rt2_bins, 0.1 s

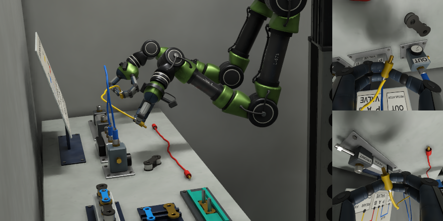R 671 -58 111, 20 68 -70, -97 25 -4, 10, tips 0 -14 127, 12 11 129, -12 14 129. L 571 323 115, 51 8 -85, 1 99 11, 6, tips 0 10 126, 12 -14 131, -12 -13 130. Base. Camera 368 2019 648, 6 -96 -28, -100 -5 -6

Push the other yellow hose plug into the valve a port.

0 131 138 130 140 128 126 255 128 128 128 128 128 128 128 128 128 133 126 130 127 113 141 255 128 128 128 128 128 128 128 128 128 128 128 128
